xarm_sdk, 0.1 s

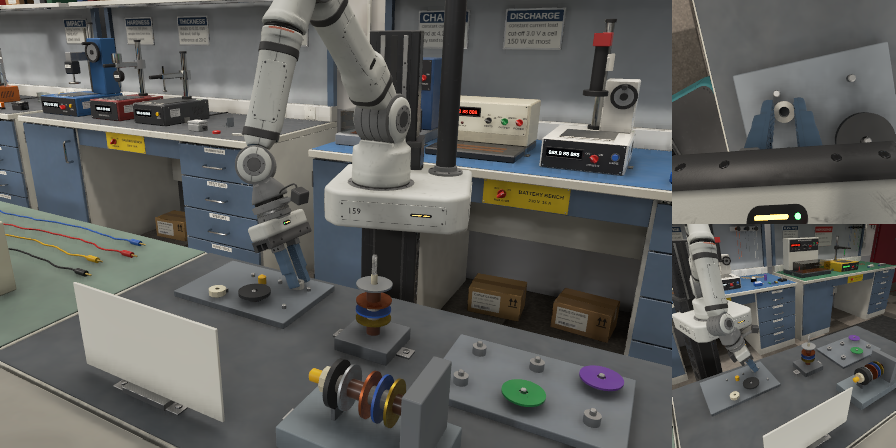R 498 -78 33, 16 39 -91, 92 -39 -1, 20. Base. Camera 1400 225 466, -92 -23 -32, -25 97 0
arm.set_servo_cartesian([497.6, -77.7, 33.3, -179.5, -24.8, 66.9])
arm.set_gripper_position(153)
base.move(0.0, 0.0, 0.0)

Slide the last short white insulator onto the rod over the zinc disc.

arm.set_servo_cartesian([502.0, -73.0, 62.1, -179.5, -24.8, 66.7])
arm.set_gripper_position(116)
base.move(-0.2, 0.0, 0.0)
